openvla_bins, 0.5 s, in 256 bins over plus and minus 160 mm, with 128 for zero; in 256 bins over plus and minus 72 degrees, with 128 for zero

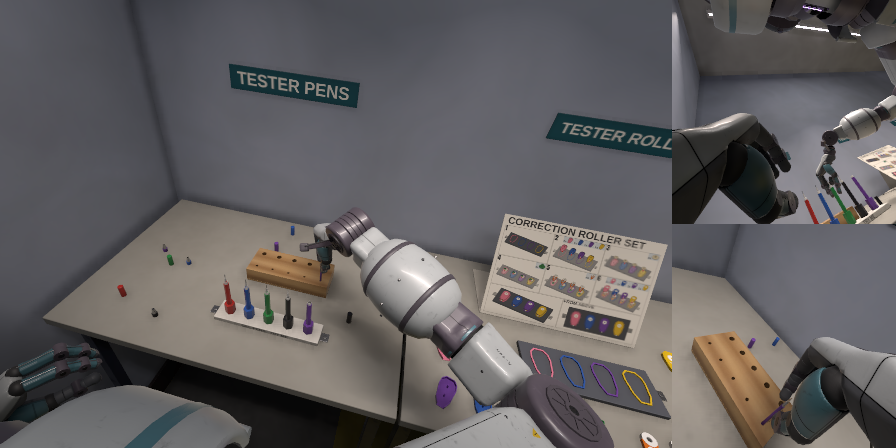R -38 107 915, -11 75 66, -21 -66 72, 8, tips 21 38 154, 23 79 155, 9 54 92. L -470 280 616, 71 -12 69, -28 86 43, 30, tips 22 -33 154, 30 -83 155, 6 -84 154. Base. Camera 1598, 8 -80 -60

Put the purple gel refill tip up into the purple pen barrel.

128 129 128 128 128 128 0 128 133 128 129 123 128 128 128 128 128 128 128 128 128 128 64 128 128 128 128 128 128 128 128 128 128 128 128
